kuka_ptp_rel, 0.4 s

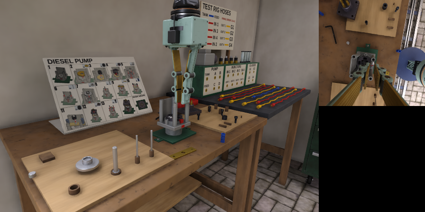R joints 7 19 128 0 33 81, 576 -70 139, 0 0 -100, -100 -3 0, 15. Torso joints 50. Camera 141 435 283, 71 -65 -26, -68 -74 1

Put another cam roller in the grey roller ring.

PTP_REL {A1 0.25, A2 0.27, A3 0.11, A4 0.01, A5 -0.38, A6 -0.26}
GRIP(13.6)
